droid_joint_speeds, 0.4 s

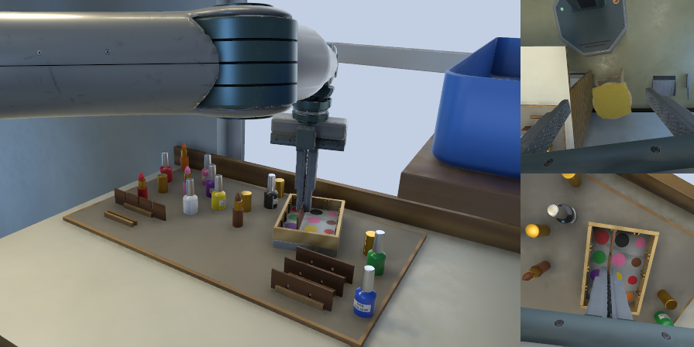R joints 96 65 -103 74 -86 83 1, 624 -591 66, 1 0 -100, 14 -99 0, 2. L joints 115 26 -73 128 -55 96 -72, 355 72 325, 0 0 -100, 0 100 0, 128. Torso joints 616. Base. Camera -109 -792 419, 87 34 -36, 38 -92 3

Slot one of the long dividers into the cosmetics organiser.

[-0.03, -0.01, 0.00, -0.01, 0.00, -0.03, 0.00, 1.00, 0.00, 0.00, 0.00, 0.00, 0.00, 0.00, 0.00, 0.00, 0.000, 0.000, 0.000, 0.000]
